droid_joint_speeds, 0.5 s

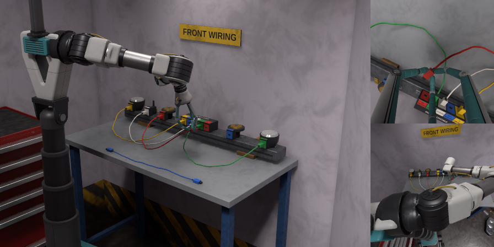R joints 62 74 -87 120 55 -75 -20, 496 -418 127, 19 -17 -97, 29 95 -11, 15, tips 0 -18 199, 10 6 197, -11 7 198. Torso joints 527. Base. Camera -1344 -1517 885, 81 50 -32, 52 -85 0

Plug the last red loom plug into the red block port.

[0.04, -0.21, -0.03, -0.36, 0.07, 0.18, -0.63, 1.00, 0.000, 0.002, -0.002, 0.000, 0.000, 0.000, -0.002, 0.000, 0.001, -0.001, 0.000, 0.000, 0.000]
